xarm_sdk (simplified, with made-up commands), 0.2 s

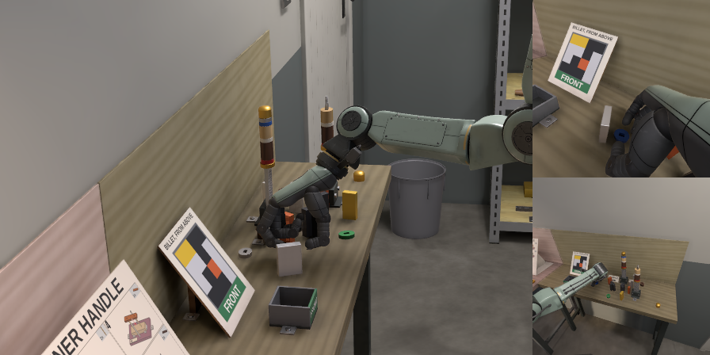R 512 -185 29, 8 38 -92, 98 -22 0, 20, tips 23 28 128, 23 83 130, 8 52 89, -13 48 79. Camera 732 1297 748, -11 -93 -36, -99 13 -5
arm.set_servo_cartesian([512.2, -184.6, 29.0, -179.9, -22.9, 77.4])
arm.set_gripper_position(150)
arm.move_thumb(22.5, 28.2, 128.4)
arm.move_index(22.7, 82.9, 130.1)
arm.move_middle(8.2, 52.2, 89.3)
arm.move_ring(-13.5, 48.0, 79.4)

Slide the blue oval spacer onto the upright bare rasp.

arm.set_servo_cartesian([517.6, -185.5, 27.4, -179.9, -22.9, 77.3])
arm.set_gripper_position(148)
arm.move_thumb(22.5, 28.5, 128.4)
arm.move_index(22.6, 84.5, 130.4)
arm.move_middle(8.2, 52.3, 88.9)
arm.move_ring(-13.5, 48.3, 78.7)
